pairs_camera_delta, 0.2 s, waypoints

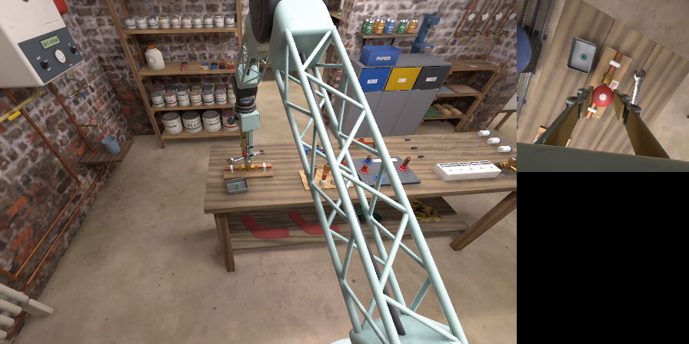R -57 -95 1095, 0 73 68, -40 -62 67, 49. Camera 815, 0 -73 -68

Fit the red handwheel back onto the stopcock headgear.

rotation rx=+0.1 ry=+0.3 rz=+0.4 grip=+18
